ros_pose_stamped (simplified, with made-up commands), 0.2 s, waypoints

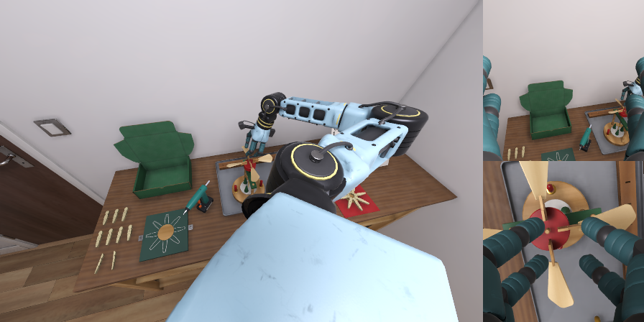R 275 -522 305, 25 15 -96, 52 -85 1, 28, tips 19 -23 131, 19 22 131, -19 22 131, -19 -22 131. L 349 135 830, 47 -88 -7, -88 -47 -1, 112, tips 19 66 131, 19 -66 131, -19 -66 131, -19 66 131. Base. Head -63 49. Camera 87 -70 799, 30 -58 -76, -89 -46 0
right_pose: {position: {x: 0.2750, y: -0.5221, z: 0.3054}, orientation: {x: -0.952, y: -0.268, z: -0.143, w: 0.037}}
right_gripper: {position: 0.0284}
right_thumb: {thumb_x: 0.0186, thumb_y: -0.0225, thumb_z: 0.1312}
right_index: {index_x: 0.0186, index_y: 0.0221, index_z: 0.1312}
right_middle: {middle_x: -0.0186, middle_y: 0.0222, middle_z: 0.1309}
right_ring: {ring_x: -0.0186, ring_y: -0.0216, ring_z: 0.1310}
left_pose: {position: {x: 0.3488, y: 0.1349, z: 0.8298}, orientation: {x: 0.627, y: -0.377, z: 0.586, w: 0.347}}
left_gripper: {position: 0.1117}
left_thumb: {thumb_x: 0.0186, thumb_y: 0.0661, thumb_z: 0.1310}
left_index: {index_x: 0.0186, index_y: -0.0661, index_z: 0.1310}
left_middle: {middle_x: -0.0186, middle_y: -0.0661, middle_z: 0.1310}
left_ring: {ring_x: -0.0186, ring_y: 0.0661, ring_z: 0.1310}
base: {forward: 0.0000, left: 0.0000, turn_left: 0.000}
head: {pan: -1.091, tilt: 0.858}

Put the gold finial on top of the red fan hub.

right_pose: {position: {x: 0.2891, y: -0.5453, z: 0.3127}, orientation: {x: -0.974, y: -0.160, z: -0.158, w: 0.006}}
right_gripper: {position: 0.0285}
right_thumb: {thumb_x: 0.0186, thumb_y: -0.0223, thumb_z: 0.1312}
right_index: {index_x: 0.0186, index_y: 0.0220, index_z: 0.1313}
right_middle: {middle_x: -0.0186, middle_y: 0.0223, middle_z: 0.1309}
right_ring: {ring_x: -0.0186, ring_y: -0.0217, ring_z: 0.1310}
left_pose: {position: {x: 0.3490, y: 0.1347, z: 0.8298}, orientation: {x: 0.628, y: -0.377, z: 0.586, w: 0.347}}
